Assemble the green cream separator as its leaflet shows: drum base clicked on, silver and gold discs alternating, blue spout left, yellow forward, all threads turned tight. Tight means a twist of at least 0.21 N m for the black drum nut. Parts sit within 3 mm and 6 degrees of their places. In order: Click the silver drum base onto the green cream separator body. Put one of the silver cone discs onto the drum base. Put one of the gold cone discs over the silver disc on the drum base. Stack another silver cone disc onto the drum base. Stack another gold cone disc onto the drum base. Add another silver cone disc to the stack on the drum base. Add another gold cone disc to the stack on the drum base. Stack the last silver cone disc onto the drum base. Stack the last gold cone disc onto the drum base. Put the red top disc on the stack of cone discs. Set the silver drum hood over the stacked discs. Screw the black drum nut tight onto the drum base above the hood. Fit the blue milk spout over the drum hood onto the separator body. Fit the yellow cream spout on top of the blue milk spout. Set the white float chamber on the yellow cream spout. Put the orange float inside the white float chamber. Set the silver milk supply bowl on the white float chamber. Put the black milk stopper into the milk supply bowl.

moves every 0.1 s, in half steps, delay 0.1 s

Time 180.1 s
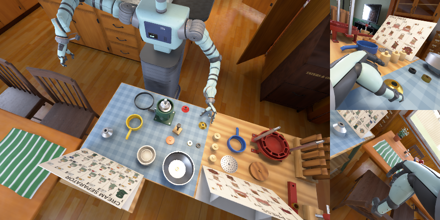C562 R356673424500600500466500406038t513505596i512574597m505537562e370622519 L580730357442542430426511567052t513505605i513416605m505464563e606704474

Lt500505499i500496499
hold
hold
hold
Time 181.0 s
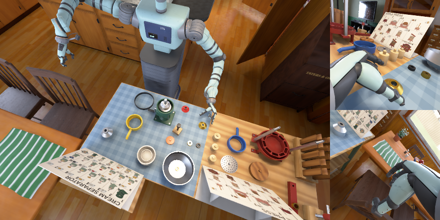C562 R356673424500600500466500406038t513505596i512574597m505537562e370622519 L579730356441550437432510572057t513509604i513415605m505464563e613696469

L498490492524520477500i500505494
L496490491521520478500i500503494
L495490490519522477500t497502492i500502496
L496488491519522474500
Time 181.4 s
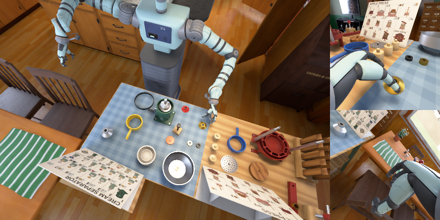C562 R357673424500600500466500406038t513505596i512574597m505537562e370622519 L578730354443569456445508583034t514491605i513426598m505464563e623676454

L496488491517520473500t499505492
L496490491517520473500t499501497i500501499
L495490492517522473500t500497500i501504499m500500498
L495490492515522472500t500499498i500501500m500499500
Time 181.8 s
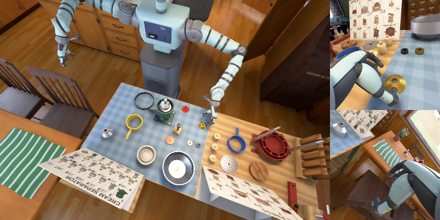C562 R356673424500600500466500406038t513505596i512574597m505537562e370622519 L578729352453584474460506592036t513495596i513428594m505464563e623658441

L495490492513520472500t500497499i500502500m500500499
L493490493511520471500t500500497i500497500m500500501
L493492493511522471500i500498500
L493494493509522470500
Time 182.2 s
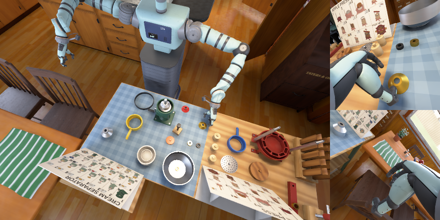C562 R356673424500600500466500406038t513505596i512574597m505537562e370622519 L577728351469595489476503597033t513492595i513430594m505464562e619649432

L491496492507520469500
L492500495507520469500
L493512496504518474500
L495524497503514480500
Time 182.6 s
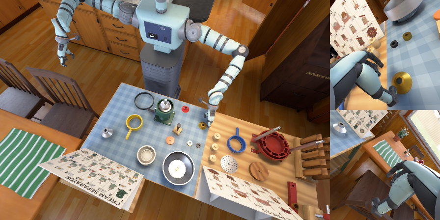C562 R356673424500600500466500406038t513505596i512574597m505537562e370622519 L576728349491600499492501600034t513493593i513429594m505464563e616650427

L497518498
L500504500499502497500
hold
hold
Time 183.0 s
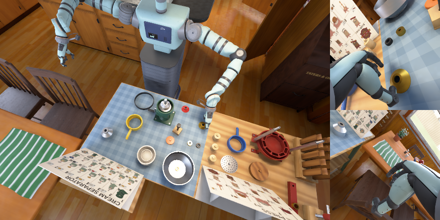C562 R356673424500600500466500406038t513505596i512574597m505537562e370622520 L576732348500600500499500600034t513493593i513429594m505464563e614653425

L501506503
L501516503
L501528503
L501534503
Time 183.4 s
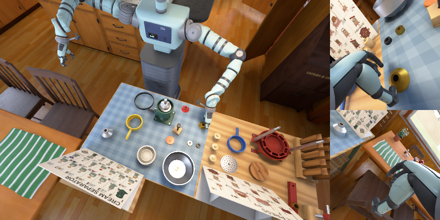C562 R356673424500600500466500406038t513505596i512574597m505537562e370622520 L576734348500600500499500600034t513493593i513429594m505464563e614654425

L499534502
L502528501
L502520501
L499512502
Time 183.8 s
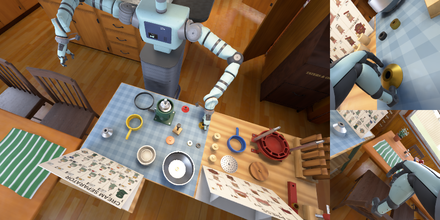C562 R356673424500600500466500406038t513505596i512574597m505537562e370622520 L576741348500600500499500600034t513493593i513429594m505464563e613660425

L499504502
Lt502500500
hold
Lt502501501
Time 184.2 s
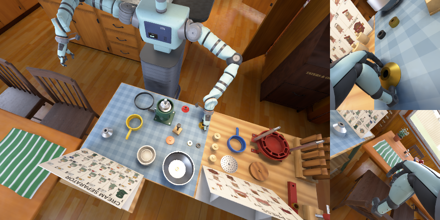C562 R356673424500600500466500406038t513505596i512574597m505537562e370622519 L576743348500600500499500600034t513493593i513428593m505464563e612661425

Lt500498499i500503498
L501504503t500494498i500505498
L501506503
L502506501t500499500i500502500
L501506498500498500500t500498500i501505500m500500498
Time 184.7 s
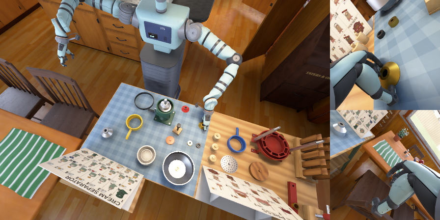C562 R356673424500600500466500406038t513505596i512574597m505537562e370622519 L576743349500600500499500600032t513491592i512429592m505464563e612661425

Lt500495500i501508499m500500497
L502506501
L502500501m500500497
L502490501m500500497
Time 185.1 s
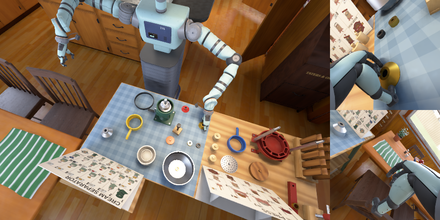C562 R356673424500600500466500406038t513505596i512574597m505537562e370622519 L576743348500600500498500600032t513492591i513429592m505464560e612662424

L502476501
L501462503m500500497
L500454504
L501454503
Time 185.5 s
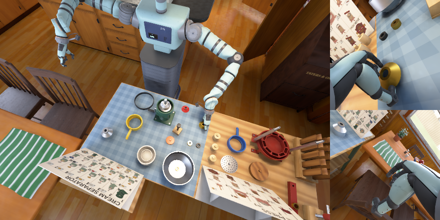C562 R357673424500600500466500406038t513505596i512574597m505537562e370622520 L576739348500600500498500600032t513492592i513430592m505464557e613659425

L502470501m500500498
hold
hold
Lm500499498
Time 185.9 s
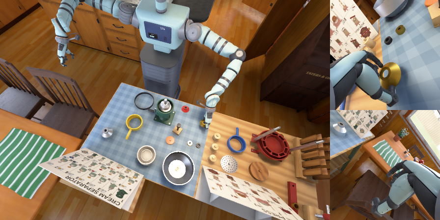C562 R356673424500600500466500406038t513505596i512574597m505537562e370622519 L576733348500600500498500600033t513492592i513430592m505464555e614654426

L496492502500502500500
L476466508500514500500
L455440515501526503500e503458499
L437430517501532503500
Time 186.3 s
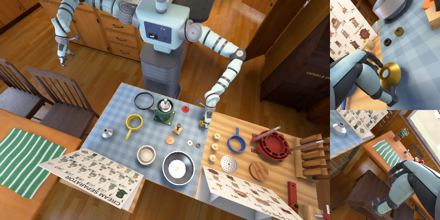C562 R357673424500600500466500406038t513505596i512574597m505537562e370622520 L574730349500600500503500600033t513492592i513430592m505463553e614653426

L425428519501534503500
L421428521501536503500
L420428523502538504500
L420428523502538504500
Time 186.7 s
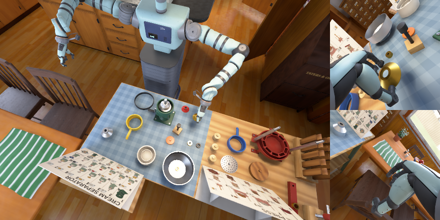C562 R356673424500600500466500406038t513505596i512574597m505537562e370622520 L558715353498600500528500596033t513492592i513430592m505463553e614645425

L418428522502536504500
L418428522503536502500
L419428520502538501500
L419428520501538503500
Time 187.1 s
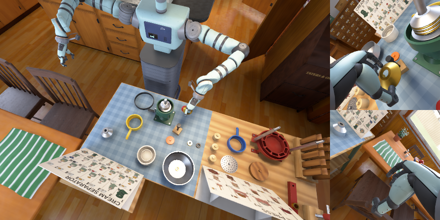C562 R356673424500600500466500406038t513505596i512574597m505537562e370622520 L540700357498600503553499585033t513492592i513430592m505463553e611642421

L421430521502536504500
L418432522503536502500
L418438522503536502500
L423458521502532501500
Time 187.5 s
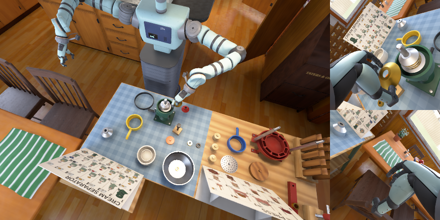C562 R356673424500600500466500406038t513505596i512574597m505537562e370622520 L522685362497600505575499567033t513492592i513430592m505463553e604642413

L434482518502524501500
L458506511502514501500
L481522507
L495518504
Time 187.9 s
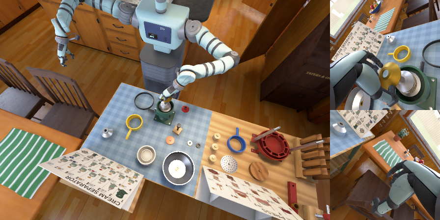C562 R356673424500600500466500406038t513505596i512574597m505537562e370622520 L508681365499600507586498551033t513492592i513430592m505463553e595644406

L501506503499500502500
L503498502
hold
hold
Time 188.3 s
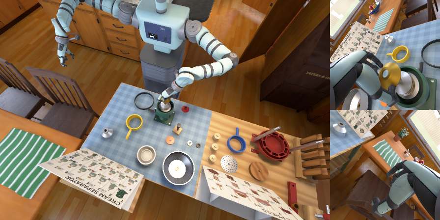C562 R356673424500600500466500406038t513505596i512574597m505537562e370622520 L507684365498600507586498551033t513492592i513430592m505463553e595646406

hold
L502502501
L502508501
L503516502
L503520502502500501500
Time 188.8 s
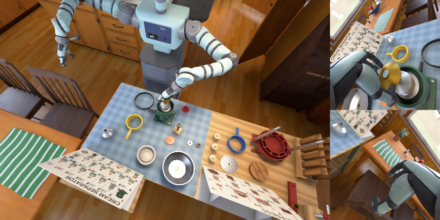C562 R356673424500600500466500406038t513505596i512574597m505537562e370622520 L507685365498600506586499551033t513492592i513430592m505463553e595646406

L502520501510500506500
L502518501519500512500
L502518501525500516500
L502518501525500516500
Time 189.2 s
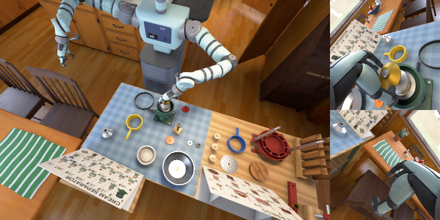C562 R356673424500600500466500406038t513505596i512574597m505537562e370622520 L507690366493599514586498551033t513492592i513430592m505463553e595649406

L502522501517500511500
L501524503
L502520504502498501500
L502514504
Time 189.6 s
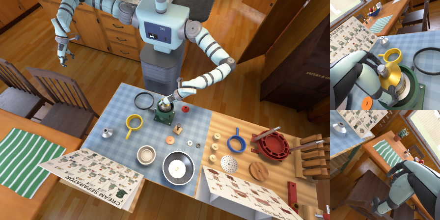C562 R356673424500600500466500406038t513505596i512574597m505537562e370622520 L507695366486595527586499551033t513492592i513430592m505463553e595654406

L502508501
hold
hold
L501496503
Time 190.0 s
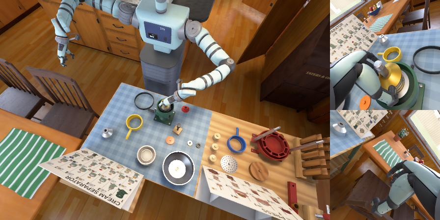C562 R356673424500600500466500406038t513505596i512574597m505537562e370622520 L507697366485595527586498551033t513492592i513430592m505463553e595655407

hold
hold
Lt500495499i501505500
L502494501t500498500i500502500
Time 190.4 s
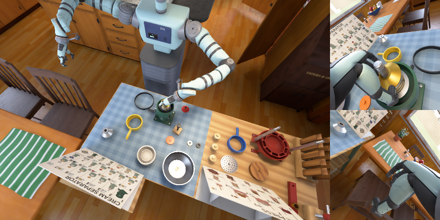C562 R356673424500600500466500406038t513505596i512574597m505537562e370622520 L507697366485595527586499551033t513492592i513430592m505463553e595655407

L502492501t500501501i500500501
L501490503t501502502i500498502
L501484503t500503503i500497503
L502476501t500503503i500497504m500501503
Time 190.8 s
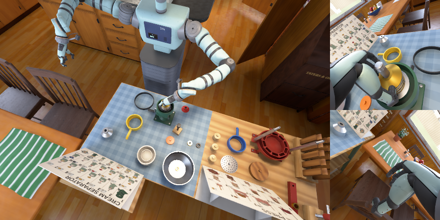C562 R356673424500600500466500406038t513505596i512574597m505537562e370622520 L507696366485595527586499551034t513493593i513429593m505463553e595655406

L502466501m500500505
L502454501i500499501m500500506
L502440501m500500505
L501434503m500500505
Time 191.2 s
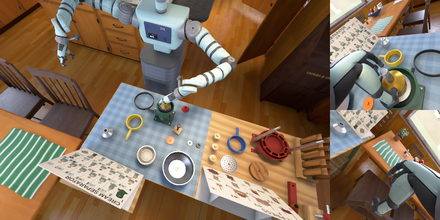C562 R356673424500600500466500406038t513505596i512574597m505537562e370622520 L507689366485595527586499551038t513495596i513426597m505463557e595651406

L502456504
hold
L502496501m500500501
hold
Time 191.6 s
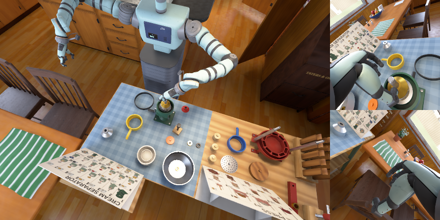C562 R356673424500600500466500406038t513505596i512574597m505537562e370622520 L507681366486595527586499551038t513495596i513426596m505463562e595647406

L502496501
R501494503
Re499514497 L501494503e499502494
Re499526497 Le500508493
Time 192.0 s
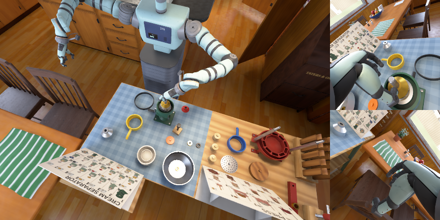C562 R356673424500600500466500406038t513505596i512574597m505537562e370622520 L507680366485595527586498551038t513495596i513426596m505463562e595647406

R502496501e498534499 L502498501e499518490
R502494501e498532499 Le499518490
Re499530497 L501496503e498518492
R502496504e498524496 L502498504e498516492
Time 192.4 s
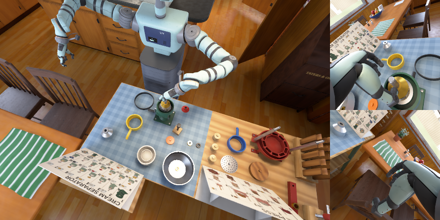C562 R356673424500600500466500406038t513505596i512574597m505537562e370628520 L507681366486595527586498551038t513495596i513426596m505463562e595650404

Re499516494
hold
L502496501
hold
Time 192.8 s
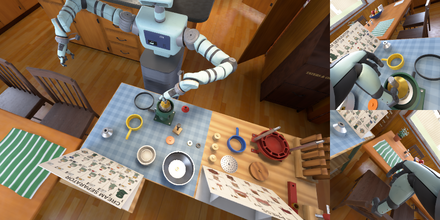C562 R356673424500600500466500406038t513505596i512574597m505537562e370632520 L507681366485595527586499551038t513495596i513426596m505463562e595652404

hold
hold
Lt500501502i501498503m500500503
Lt500505505i502493506m499497517
Lt501510507i504489507m499482534
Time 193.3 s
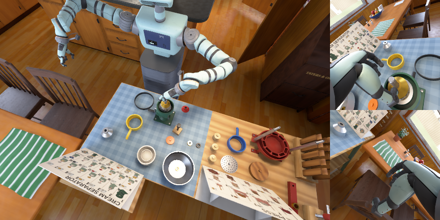C562 R356673424500600500466500406038t513505596i512574597m505537562e370632520 L507680366485595527586499551039t513496596i513425597m505463563e595652404

Lt502512506i506489505m500460539
Lt501509503i505495503m501457526
Lt499504501i504498501m501462510
Lt498502500i502499500
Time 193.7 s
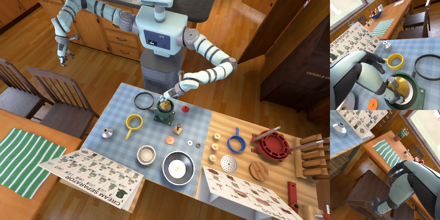C562 R356673424500600500466500406038t513505596i512574597m505537562e370632520 L507680366485595527586499551074t514508604i518412604m505431605e595652404

hold
hold
L531482515497500498500t500498501i500502501m500501500
L563470528492500495500t500492501i500508501m500507499
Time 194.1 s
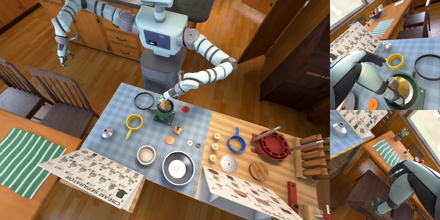C562 R356673424500600500466500406038t513505596i512574597m505537562e370632520 L507681366485595527586499551081t513510603i520411604m505411606e595652404

L580488534490500494500t500487501i500512501m500511500
L584516536489502495500i500512500m500511500
L572546531490502494500t500491500i500511500m500512500
L560572525490500494500i500511500m500512500
